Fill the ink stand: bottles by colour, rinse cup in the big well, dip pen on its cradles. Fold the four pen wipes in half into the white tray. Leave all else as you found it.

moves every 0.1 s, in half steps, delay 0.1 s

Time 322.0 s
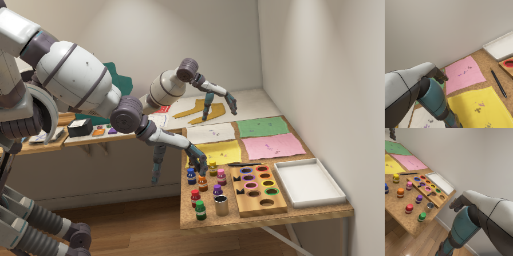C520 R475630515500600499597500523119t521486652i530630654m506630655e371496495 L516641675500600500403500477119t522514652i530370654m506370654e409642728

hold
R501502503t500503501i500497501m500496500
R503506508500502500500t500507501i500493501m500493500
R508514517500504500500t500510501i500490501m500490500
R513522525500506500500t500511501i500489500m500489500
R516530533500508500500t500510500i500490500m500489500
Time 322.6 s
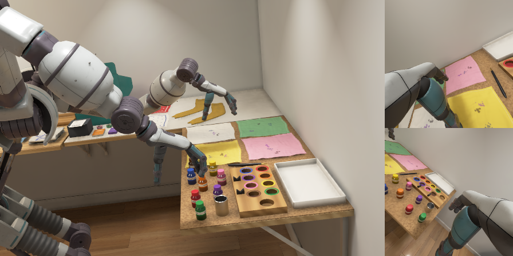C520 R476631516500600499598500522113t521491653i530624655m506625654e373496497 L516641675500600500403500477119t522514652i530370654m506370654e409642728

R519534539500510500500t500511500i500490500m500489500e562494543
R523536546500510500500t500510500i500490500m500489500e563504535
R524540548500512500500t500510500i500489500m500489500e564512524
R524544548500512500500t500511500i500489500m500489500e563518520
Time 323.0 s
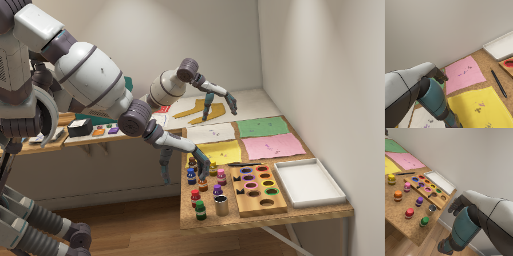C520 R480638524500600499599500516083t521506653i530609655m506610654e385495505 L516641675500600500403500477119t522514652i530370654m506370654e409642728

R525546551501512498500t500510500i500489500m500489500
R525550555503512499500t500509500i500489500m500488500
R523552552503512499500t500509500i500495500m500495500e564538505
R519554541501510498500t500507500i500495500m500495500e552548482
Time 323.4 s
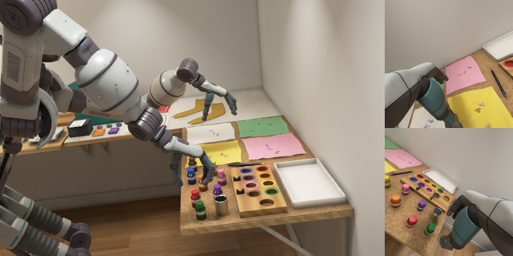C520 R485648534500600500600500507057t521518653i530596655m506596655e399499510 L516641675500600500403500477119t522514652i530370654m506370654e409642728

R511550525501506498500t500502499i500495499e537554462
R505546509t500499500i500498500m500499500e522554451
R502534501t500501500m500499500e511546452
R500524500500500500500t500506499i500497499m500498499e506536463
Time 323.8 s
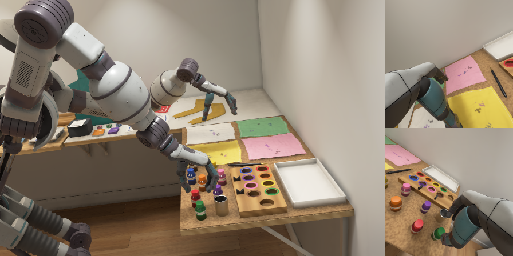C520 R488658541500600500600500502047t522523653i530590654m506591655e408508506 L516641675500600500403500477119t522514652i530370654m506370654e409642728

R501510503t500501500i500500499m500499500
Rt500501500i500501500
R500500500
Ri500501501
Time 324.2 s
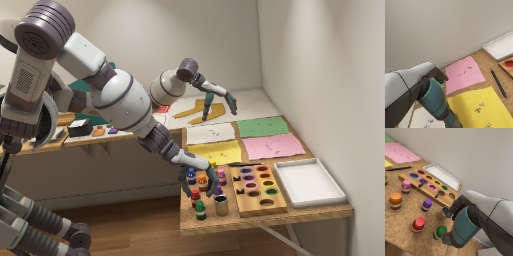C520 R488661541500600500600500502043t522526653i530589654m506590654e409513501 L516641675500600500403500477119t522514652i530370654m506370654e409642728

hold
hold
R500504500
R500510500e499518482
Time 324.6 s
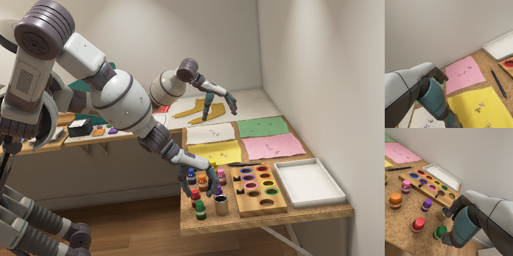C520 R488661540500600500600500502045t521525653i530591655m506591654e409513501 L516641675500600500403500477119t522514652i530370654m506370654e409642728

R500518500e501528470
R499524497e503534469
R501530498
R499534497
